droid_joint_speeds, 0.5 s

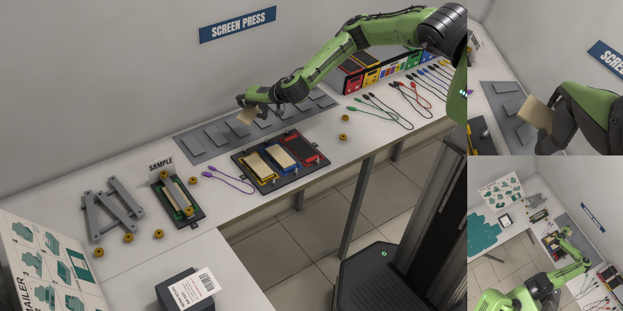R joints -24 61 104 -73 89, 363 -574 135, 3 -31 -95, 47 -84 29, 30, tips 14 16 109, 16 77 110, 6 45 63, -11 43 56. Torso joints 808. Base. Camera 1035 444 1128, -36 -61 -70, -86 52 -1

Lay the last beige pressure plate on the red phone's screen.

[-0.07, 0.05, 0.04, 0.02, 0.07, 0.84, 0.000, 0.000, 0.000, 0.000, 0.000, 0.000, 0.000, 0.000, 0.000, 0.000, 0.000, 0.000, 0.000, -0.020, 0.000, 0.001]
